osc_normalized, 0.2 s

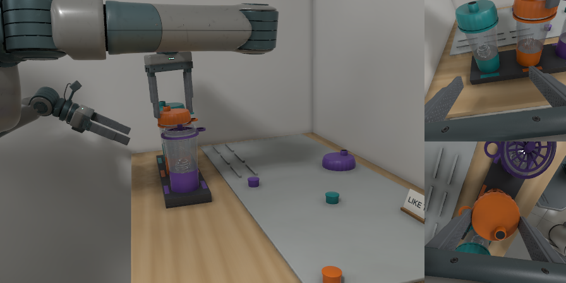R 507 -289 213, 0 0 -100, -74 67 0, 91. L 528 -104 132, 43 -75 -50, -87 -50 0, 128. Base. Camera -540 -792 427, 90 34 -26, 33 -94 -7

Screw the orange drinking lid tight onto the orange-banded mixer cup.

[0.001, -0.001, -0.021, -0.002, -0.002, -0.551, -0.27, 0.000, 0.000, 0.000, 0.000, 0.000, 0.000, -1.00, 0.000, 0.000, 0.000]
